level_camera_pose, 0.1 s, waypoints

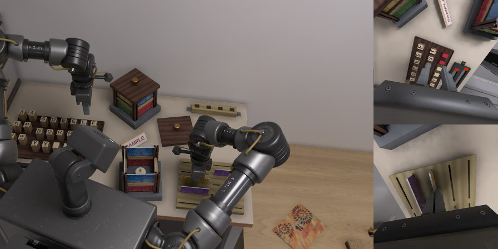R 151 1233 804, 0 100 0, 5 0 100, 2. L -259 1066 969, 0 100 0, 9 0 -100, 28. Base. Camera 1266, 7 76 65, 100 -10 0
R538808451500600500505500600002 L435766492500600500509500400028 B500500500

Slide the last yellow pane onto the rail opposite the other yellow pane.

R538806451500600500505500600000
